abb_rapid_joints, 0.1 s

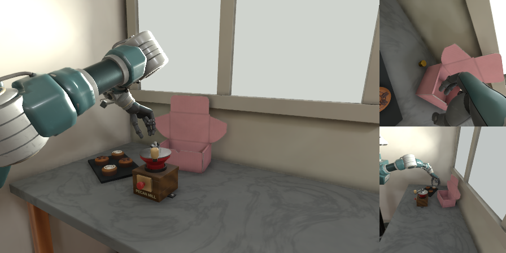R joints 114 8 -119 83 -104 79 -110, 622 0 154, -5 -41 -91, 100 -5 -3, 47, tips 14 16 125, 24 78 126, 6 78 126, -9 40 66, -21 39 60. Torso joints 655. Base. Camera -106 -576 398, 87 44 -23, 46 -89 1
MoveAbsJ [113.7,7.6,-118.9,83.0,-104.2,79.4,-109.8], vmax, fine, tool0;
g_MoveTo 47.0;
Set_thumb [14.4,15.8,124.8];
Set_index [24.2,77.6,125.6];
Set_middle [5.9,78.0,125.5];
Set_ring [-9.5,39.8,65.8];
Set_little [-21.5,39.2,59.5];
Set_torso [655.3];
Set_base [0.0,0.0,0.0];

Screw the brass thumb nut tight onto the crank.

MoveAbsJ [110.6,6.4,-117.8,80.1,-109.5,75.5,-117.4], vmax, fine, tool0;
g_MoveTo 46.9;
Set_thumb [14.5,15.7,124.8];
Set_index [24.2,77.7,125.6];
Set_middle [5.8,77.2,125.5];
Set_ring [-9.5,39.8,66.0];
Set_little [-21.4,39.4,59.2];
Set_torso [653.0];
